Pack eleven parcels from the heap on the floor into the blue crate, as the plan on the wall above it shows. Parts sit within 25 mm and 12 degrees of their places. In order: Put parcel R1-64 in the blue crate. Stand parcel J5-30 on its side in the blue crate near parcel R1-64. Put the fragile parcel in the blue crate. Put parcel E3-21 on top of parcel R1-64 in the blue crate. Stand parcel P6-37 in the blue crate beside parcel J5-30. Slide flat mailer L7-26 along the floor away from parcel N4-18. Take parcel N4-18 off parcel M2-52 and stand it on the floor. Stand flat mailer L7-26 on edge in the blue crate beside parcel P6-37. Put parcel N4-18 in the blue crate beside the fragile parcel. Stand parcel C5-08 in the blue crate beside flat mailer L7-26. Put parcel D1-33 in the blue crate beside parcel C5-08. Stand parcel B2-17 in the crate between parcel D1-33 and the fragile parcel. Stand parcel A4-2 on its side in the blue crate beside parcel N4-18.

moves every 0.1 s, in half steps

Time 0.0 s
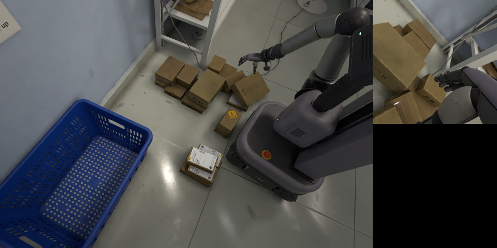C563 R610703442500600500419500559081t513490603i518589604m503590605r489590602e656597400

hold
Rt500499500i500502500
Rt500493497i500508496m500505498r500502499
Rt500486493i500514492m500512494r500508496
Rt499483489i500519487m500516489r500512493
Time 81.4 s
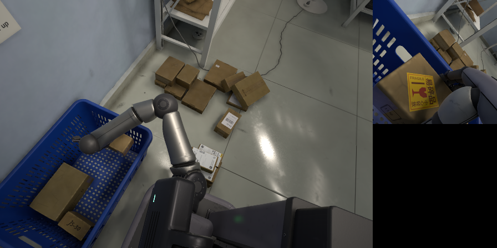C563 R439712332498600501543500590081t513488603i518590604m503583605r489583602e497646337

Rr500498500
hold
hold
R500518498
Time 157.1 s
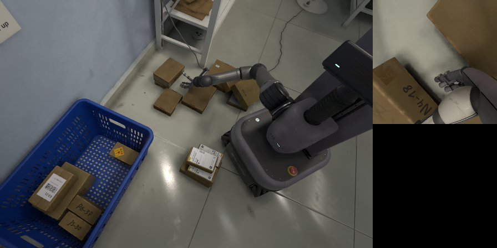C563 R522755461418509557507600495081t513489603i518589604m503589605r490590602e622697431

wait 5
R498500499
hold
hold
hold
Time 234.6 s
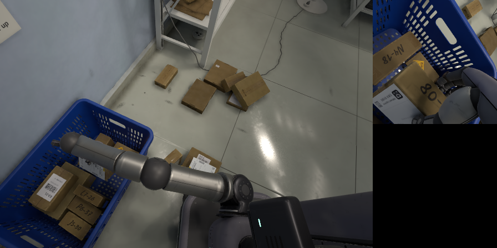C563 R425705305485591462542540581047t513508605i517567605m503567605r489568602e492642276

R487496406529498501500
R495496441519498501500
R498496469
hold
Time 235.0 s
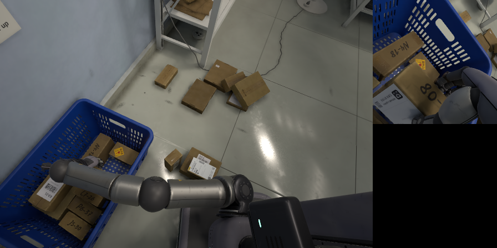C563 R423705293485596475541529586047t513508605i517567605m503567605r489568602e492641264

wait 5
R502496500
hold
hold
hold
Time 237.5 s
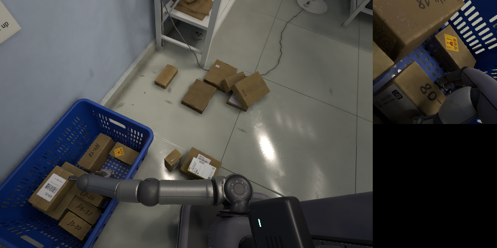C563 R423756293486595473542530585047t513508605i517567605m503567605r489568602e487674270

R497522497
hold
hold
hold
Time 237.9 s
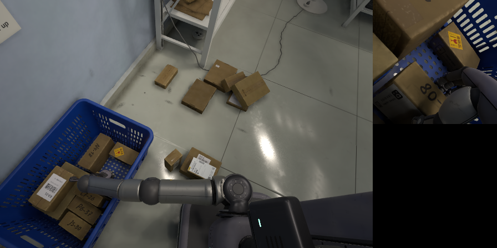C563 R423758292485595473542530585047t513508605i517567605m503567605r489568602e488679271

R500498500
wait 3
Rt500508500i500495500m500497500r500499500
Rt499500500i500499500m500499500r500499500
Rt500498500i500501500m500502500r500502500
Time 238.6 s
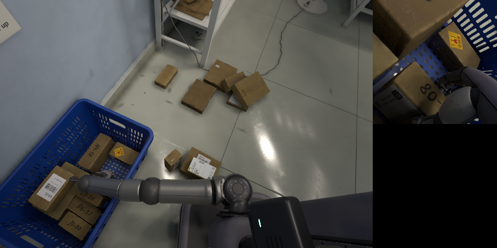C563 R423758292485595473542530585048t513507605i517567606m503568606r489568602e488679271

Rt500498500i500503500m500503500r500503500
Rt500497500i500504500m500504500r500505500
Rt500493500i500510500m500509500r500509500
Rt500491500i500512500m500511500r500511500
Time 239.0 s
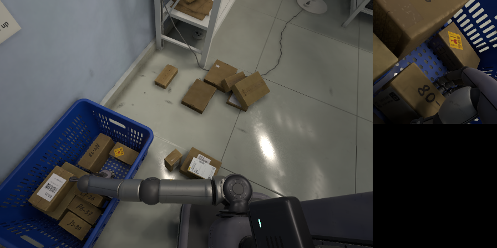C563 R423758292485595473542530585058t513503605i517573606m503573606r489573603e488679271

Ri500509500
hold
hold
R502492501
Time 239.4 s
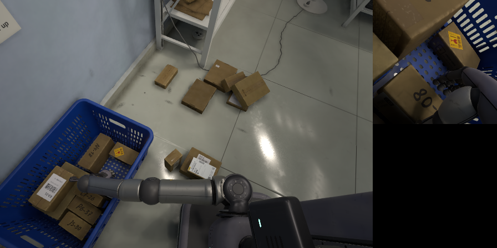C563 R423758292485595473542530585074t513495605i517582606m503581606r489582603e488679271

R503482505
R504468507
R507456513
R507442513
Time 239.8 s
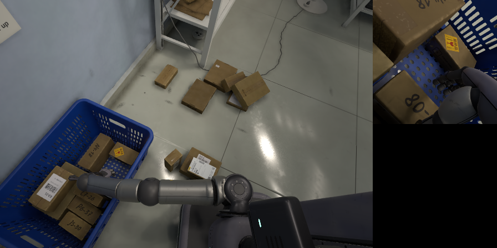C563 R423754294485595473542530585074t513495605i517582606m503581606r489582603e487673270

R506430509t500502500
R505426503501500498500
R502432501
R502450501
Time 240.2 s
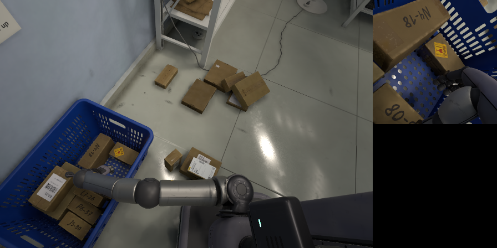C563 R424743295486595474543530586072t513497605i517582606m503581606r489582603e487663268

R500470502500500500500
hold
hold
hold
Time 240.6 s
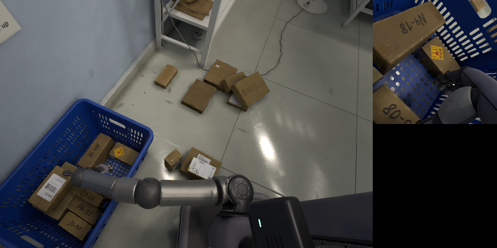C563 R424740295486595474543530585072t513497605i517582606m503581606r489582603e487660267

R494484518500498502500t500498500i500501500m500502500r500502500
R486468543503494505500
R477452574509490510500
R473442596514488515500
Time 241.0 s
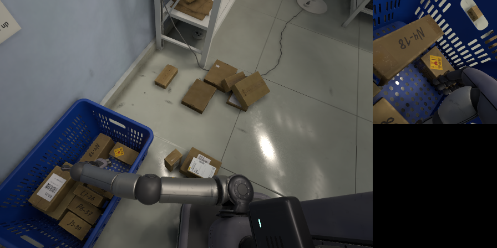C563 R421735302484596476538529588075t513495605i517583606m503583606r489583603e488659270

R470436611519486518500
R470432619521484519500
R473430620524484521500
R475428622526484522500
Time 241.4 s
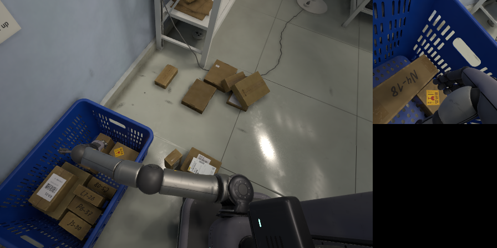C563 R416725322475596485528522594075t513495605i518583606m503583606r489583603e488657277

R479428621528484522500
R483426622528484522500
R488426623528482522500
R494424623528482522500
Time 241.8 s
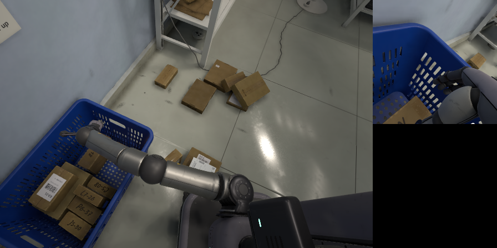C563 R413713342465593496517510598075t513495605i518583606m503583606r489583603e490654284

R502428623530484521500
R511432625531484523500
R522444627531484523500
R535458629531482523500
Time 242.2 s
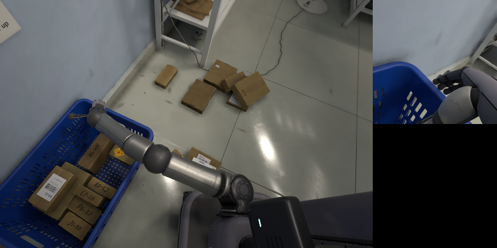C563 R414703363453588508507495600075t513495605i518583606m503583606r489583603e493650291

R551476627531480523500
R564496622531480523500
R577518608528480522500
R585538592524480521500
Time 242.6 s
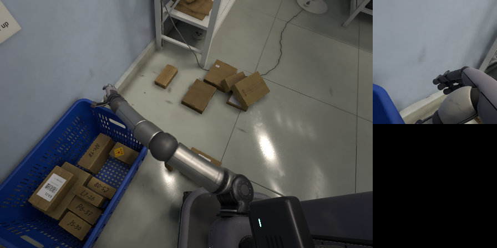C563 R424703383442580515497479598075t513495605i518583606m503583606r489583603e498647300

R592558570519478520500
R597574548517476518500
R601586524513474519500e551510570
R604590504509472518500e550518566
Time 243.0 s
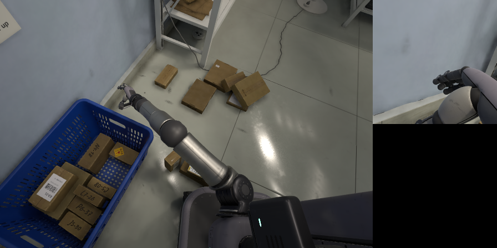C563 R440715391432572514487469594075t513495605i517583606m503583606r489583603e505647312

R608592487504470516500
R609590472500468515500
R607584458495468514500
R606580446493468512500
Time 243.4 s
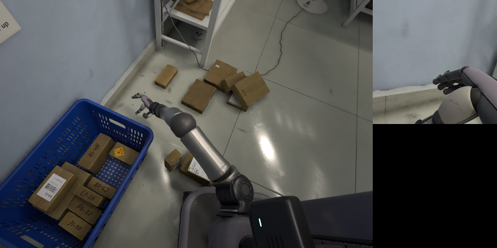C563 R457729387425566501473468591075t513495605i518583606m503583606r489583603e513651322

R606574436490468511500
R604568430488468509500
R604560424485466508500
R605554420484466508500
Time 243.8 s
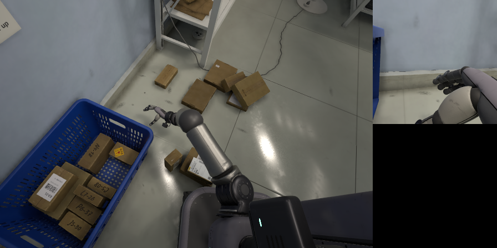C563 R474740375423562483458472587075t513495605i518583606m503583606r489583603e520656328

R607546417481466507500
R606538415479468505500
R606530413476468504500
R607524411474468504500
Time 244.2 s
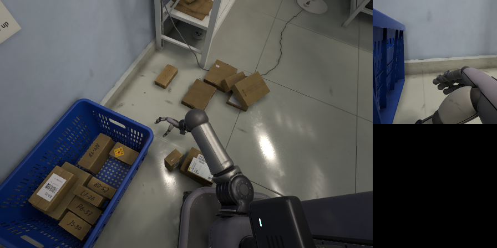C563 R492747360426557463444481581075t513495605i517583606m503583606r489583603e526661332

R607516411474468503500
R609508410472468503500
R606500413471468501500
R603494418471470501500
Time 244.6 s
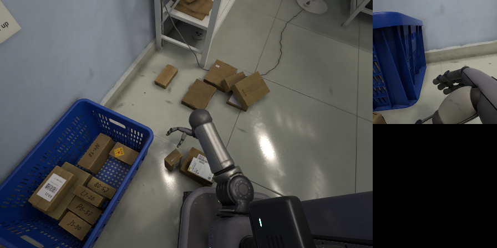C563 R510748345434548442431492572075t513495605i518583606m503583606r489583603e531665335

R588492432473474501500
R569490447479480499500
R543492466485488500500
hold
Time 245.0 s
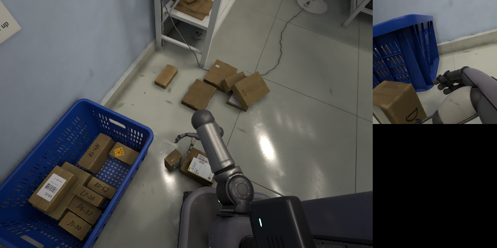C563 R521747337441541431424500565075t513495605i517583606m503583606r489583603e534667336

hold
R501498498500498500500
hold
R500498500
R494508493
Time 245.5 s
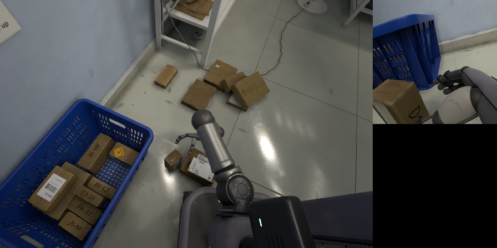C563 R521746336441541430423500564075t513495605i517583606m503583606r489583603e534667336

R482522478500502500500
R472534464
R466540457
R466538455502502500500
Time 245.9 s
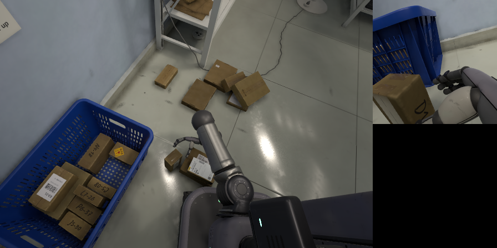C563 R518751332441540430424500565075t513495605i517583606m503583606r489583603e534669336

R465532459
R473522468
R482512480
hold
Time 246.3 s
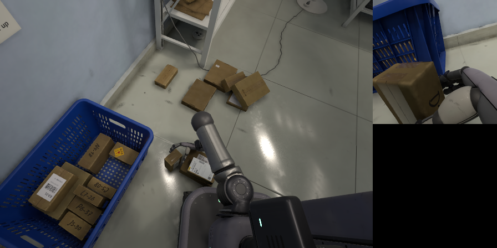C563 R513756326440541431424500565075t513495605i517583606m503583606r489583603e534671336

R497500497
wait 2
Rt500504500i500496500m500496500r500496500
hold
Rm500496500r500496500
